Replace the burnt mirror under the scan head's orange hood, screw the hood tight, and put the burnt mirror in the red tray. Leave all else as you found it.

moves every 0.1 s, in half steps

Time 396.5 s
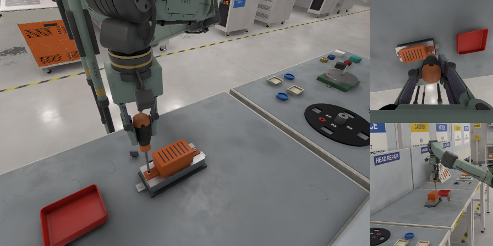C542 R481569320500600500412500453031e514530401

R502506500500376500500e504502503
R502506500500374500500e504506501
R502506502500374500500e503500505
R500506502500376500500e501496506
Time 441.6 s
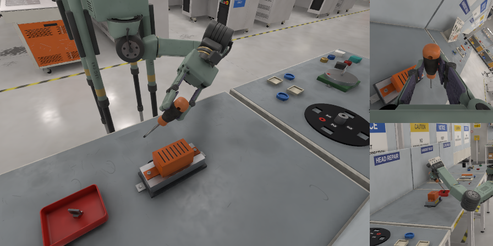C542 R495566335455541421418447519032e535582466

R419482423458536431500
R431490436462532434500
R454500454470526445500
R472506474477520461500
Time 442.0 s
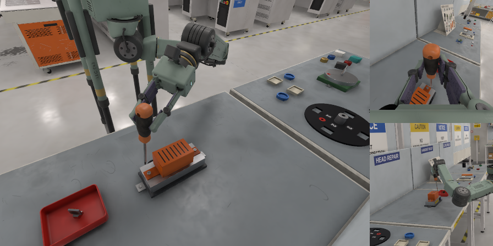C542 R483564323455540420411492546032e538579450

R490506488488512479500
R497504495496504491500
hold
hold
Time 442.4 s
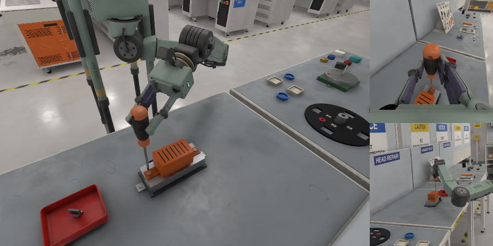C542 R482565322455540420413500549032e538580448

R499510504
R498520508
R499520506
R502516502
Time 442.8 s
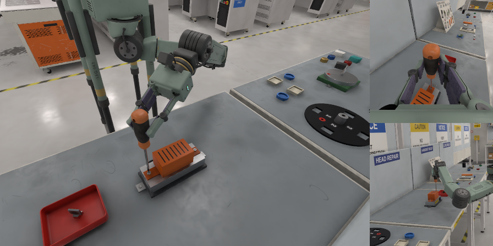C542 R482568323455540420413500549032e537581449

R500512500
R500512500502500498500
R498508500514500492500
R498508500529500485500
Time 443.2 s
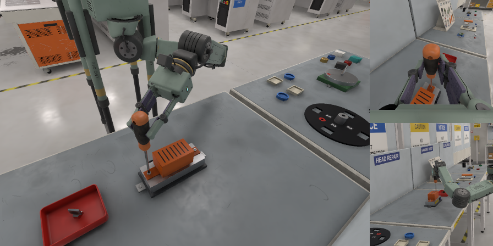C542 R482569323456544422413500549032e537581449

R498506500541500477500
R500508500546500474500
R500508498548500473500
R500508498548500473500
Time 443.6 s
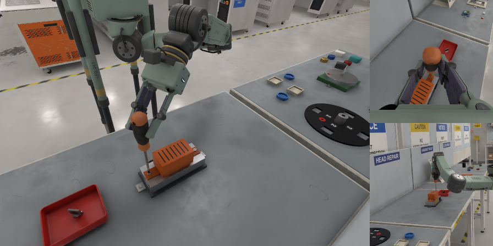C542 R481568323465570438413500549032e537560440

R498510498550500473500
R500512498550498473500
R498514498550498473500
R498514498550500473500e452438409
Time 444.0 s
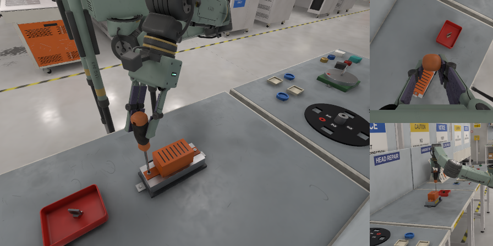C542 R481567322479590463413500549031e530541425

R498516498548500473500e453464403
R500516498550500473500e447466404
R500518498548500475500
R500518498543500476500
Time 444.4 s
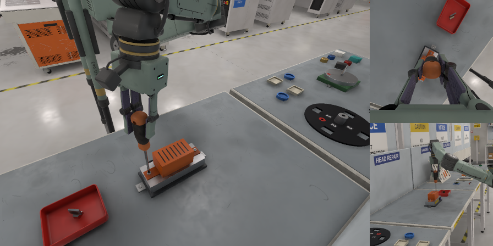C542 R480567321495599491413500549032e520533408

R500518498528500483500
R501518496
hold
hold
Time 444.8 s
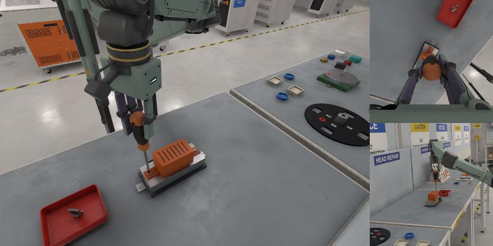C542 R480567321499600498413500549031e515530401

hold
R500512500505542497500
R496508499505584497500
R496508499502606498500
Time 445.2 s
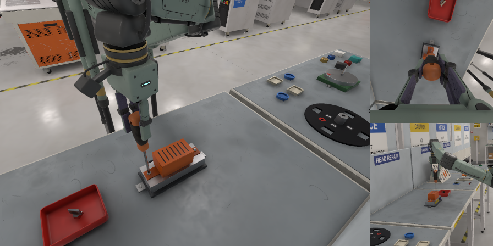C542 R479567320500600500436500577031e515532400

R499508504502608500500
R501504504500610500500
R503504505500608500500
R504504503502608500500
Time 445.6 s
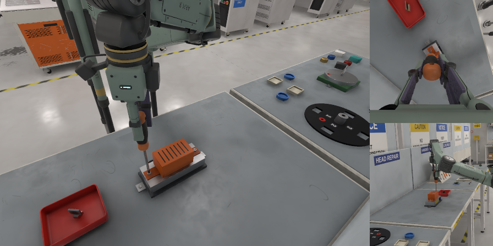C542 R480567321500600500508500600031e516537398

R504504503500608500500e503504505
R506504503500610500500
R506504503500610502500e505504505
R506504501500610500500e503498505
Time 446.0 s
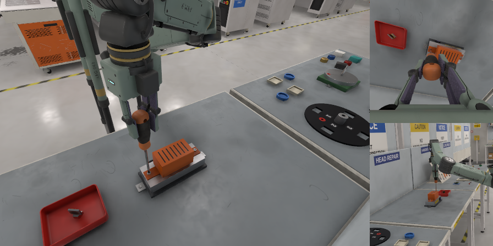C542 R481567322500600500574500567031e517539398

R504504499500610500500
R504504499500610500500
R505506497502602500500
R502506498502566500500
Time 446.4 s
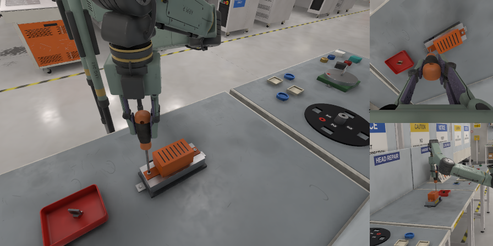C542 R481567322500600500600500501031e517541397

R502504500500528500500
R500504500500506502500
hold
hold
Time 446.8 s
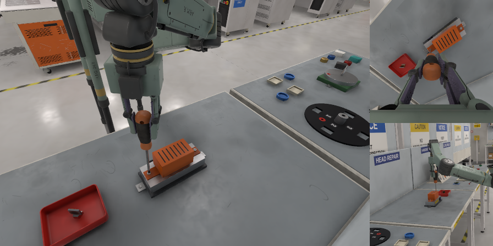C542 R482567322500600500600500496031e517542397

R500496498
R500490498502492500500
R498488500500452500500
R495492503500408500500e495470513
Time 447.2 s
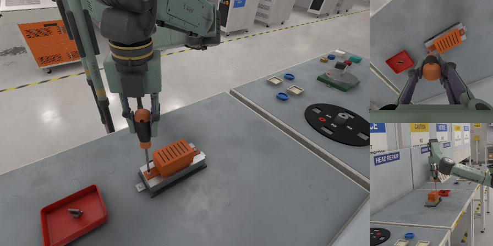C542 R481566321500600500598500518031e516540397

R495498503500382500500
R494498501500378500500
R494500499500378500500
R494500497500376500500
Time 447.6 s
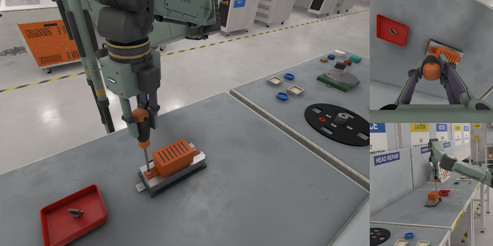C542 R480566322500600500551500586031e515534400

R494500497500378500500
R495498495500378500500
R497498495500376498500e493484505
R499498494500376500500
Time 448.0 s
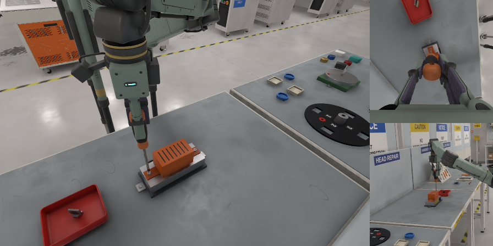C542 R479565321500600500467500595031e513528401

R499500494500376500500e499504494
R501500494500378500500
R501502494500378500500e501508494
R503498494500376498500e496498497
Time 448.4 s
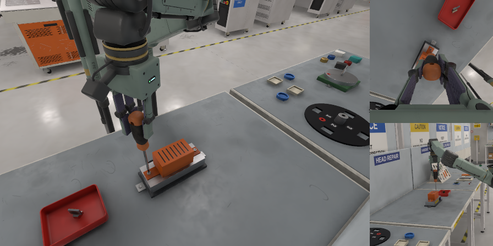C542 R480566319499600500407500537031e513528400

R505500497500376498500e501506496
R505500497500376498500e498498500
R507500497500374500500e502506498
R506498499500376500500e500498502
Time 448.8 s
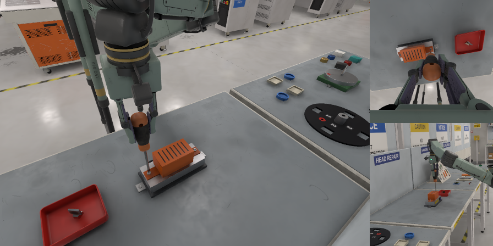C542 R481566319500600500412500452031e512529400

R506500501500378500500e501498504
R506500503500376500500e501498504
R506502503500378500500e504502503
R506504503500384500500e506504503
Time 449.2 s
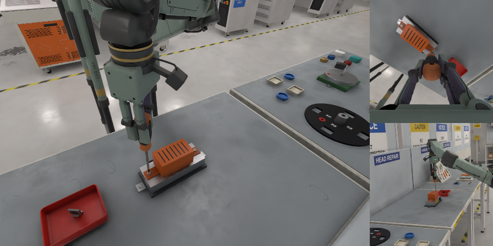C542 R482566319500600500479500402031e513529401

R502508502500426500500
R500514500500476500500
R498512500500544500500
R496506497500594500500
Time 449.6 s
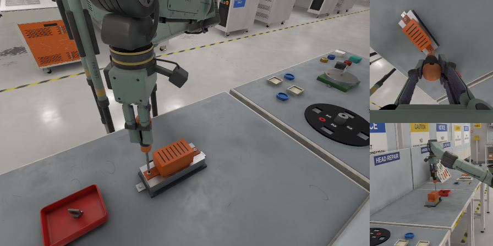C542 R482567319500600500481500402031e514530401

R494506497500620500500
R494506497502626500500
R494506499500626500500
R496506501500626502500
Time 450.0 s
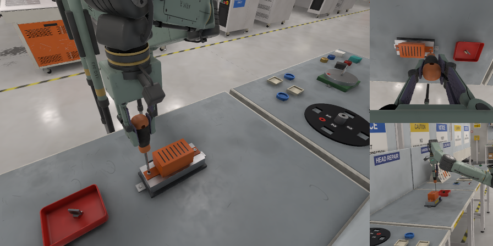C542 R480567319500600500413500451031e515535397

R496506501502626502500
R495506503502628500500e503518493
R497506504500628500500e502500502
R499506506500626500500
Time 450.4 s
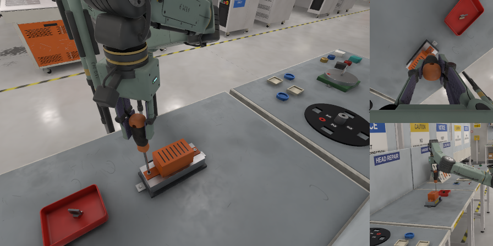C542 R480567320500600499407500536031e515538396

R499506504500624500500e503500505
R499506504502624500500e503500505
R501506504500626500500
R503506505500628500500e505500507
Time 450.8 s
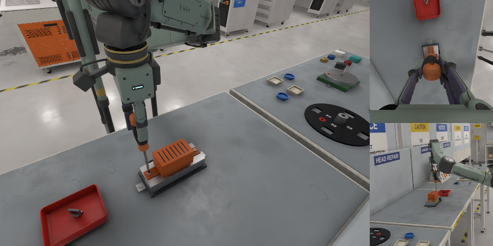C542 R479567321500600500468500595031e516539397

R506506503500628500500
R506506503500628500500e503498507
R506506501500626500500e503500505
R506506501500626500500e503502505
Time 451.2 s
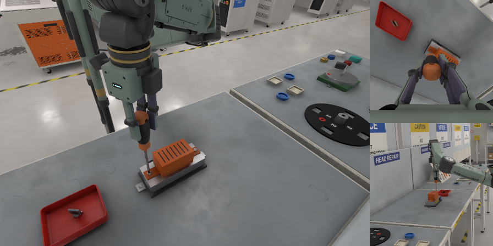C542 R480567322499600500552500585031e516538398

R504506499498626500500e503498505
R505506497498628500500
R505506497498628500500
R503506496498618500500e503516494
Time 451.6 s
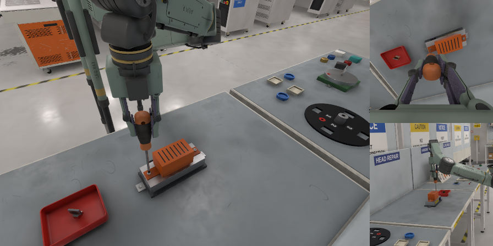C542 R481567321500600501599500514031e517540397

R503506496498578500500
R501506496500532502500
R500506498500508502500
hold
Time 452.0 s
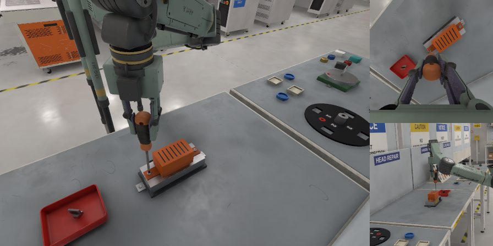C542 R482567321500600501600500491031e517540397

hold
R500498500
R500490500500494502500
R500488502500452500500
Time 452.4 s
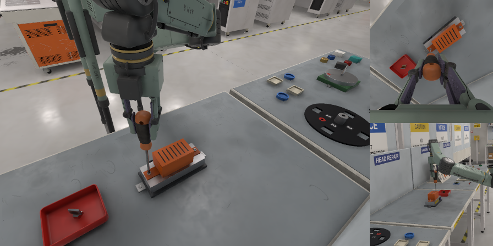C542 R482566321500600500600500495031e517540397

R495492503498408500500e497470516
R495498503500382500500e495464517
R496500501500380500500
R494500499500374500500
